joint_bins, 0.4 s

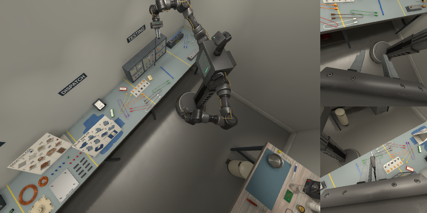R joints 145 39 -134 73 -66 77 24, 534 -310 639, -1 67 -75, 93 28 23, 11. L joints 125 73 -116 102 -74 48 45, 431 399 411, -5 -65 -75, -99 -8 13, 44. Torso joints 917. Base. Camera 711 732 1512, -5 -35 -94, -98 20 -2

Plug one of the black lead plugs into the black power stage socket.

128 128 129 128 128 128 129 0 128 128 128 127 128 128 127 101 128 128 128 84
